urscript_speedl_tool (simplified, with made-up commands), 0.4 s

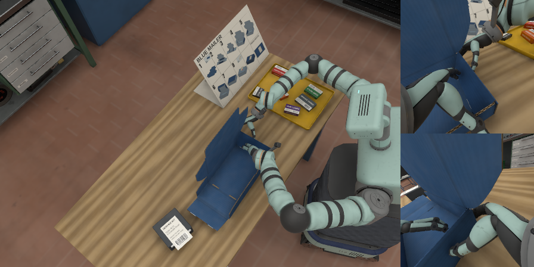R 65 1377 724, -7 51 -86, -95 24 22, 71, tips 12 -2 104, 18 82 105, 4 82 105. L 129 1372 648, 40 88 25, 78 -18 -60, 81, tips 15 32 88, 17 -112 88, 3 -109 91. Base. Camera 1423, -9 87 48, 99 10 0

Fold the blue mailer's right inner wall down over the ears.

right: speedl(in_tool([0.003, -0.004, 0.005, -0.08, 0.02, 0.04]), a=5)
right: rq_move(76)
right: set_thumb([0.000, 0.000, 0.000])
right: set_index([0.000, 0.000, 0.000])
right: set_middle([0.000, 0.000, 0.000])
left: speedl(in_tool([0.012, 0.006, 0.014, -0.22, -0.03, 0.18]), a=5)
left: rq_move(0)
left: set_thumb([0.000, 0.000, 0.000])
left: set_index([0.004, 0.003, 0.002])
left: set_middle([0.000, 0.000, 0.000])
set_base([0.000, 0.000, 0.000])
